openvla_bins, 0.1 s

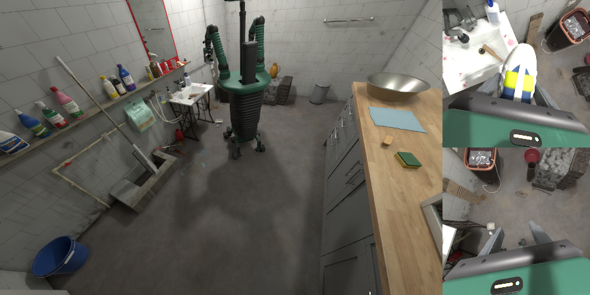R 368 -1216 1920, 7 42 91, 99 -10 -3, 65. L -165 -1112 1876, -7 45 89, 88 -39 27, 79. Base. Camera 1648, -9 -69 -71

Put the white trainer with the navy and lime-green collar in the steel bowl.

128 128 128 128 128 128 151 128 128 128 128 128 128 159 131 119 122
